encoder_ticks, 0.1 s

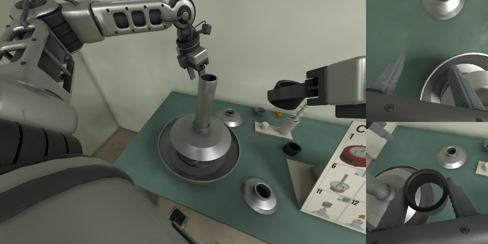R joints 103 40 -75 128 -105 67 50, 405 -4 359, 54 55 -64, 71 -70 0, 53. L joints 118 57 -108 99 -80 74 17, 506 257 274, 31 -14 -94, -42 -91 0, 64. Torso joints 336. Base. Head 35 45. Camera 107 47 492, 58 41 -71, 57 -82 0
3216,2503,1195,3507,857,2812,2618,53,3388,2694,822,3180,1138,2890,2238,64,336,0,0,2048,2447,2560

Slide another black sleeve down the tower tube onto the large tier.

3270,2377,1208,3417,874,2850,2655,43,3387,2695,821,3181,1137,2887,2238,64,338,0,0,2048,2447,2560
